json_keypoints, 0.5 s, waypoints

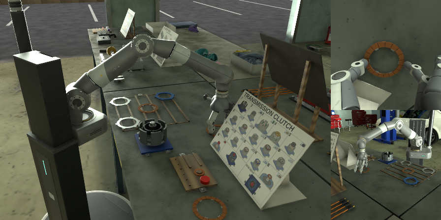R 528 -502 875, 1 0 -100, 100 -9 1, 99, tips 0 -62 176, 30 124 157, 0 60 178, -30 125 157. Base. Camera -612 -1086 1601, 69 57 -45, 64 -77 0
{"arm": {"points": [526.9, -501.8, 994.9, 468.9, -496.6, 874.3, 587.4, -507.0, 875.6], "thumb": [0.0, -61.8, 175.8], "index": [30.3, 124.3, 157.0], "middle": [0.0, 60.3, 178.0], "ring": [-30.3, 124.8, 156.8]}, "base": [0.0, 0.0, 0.000]}

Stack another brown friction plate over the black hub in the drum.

{"arm": {"points": [526.6, -501.6, 992.1, 473.5, -496.9, 871.4, 582.6, -506.6, 872.7], "thumb": [0.0, -56.9, 175.7], "index": [30.3, 124.6, 157.2], "middle": [0.0, 55.3, 178.0], "ring": [-30.3, 124.3, 156.9]}, "base": [0.1, 0.0, 0.000]}
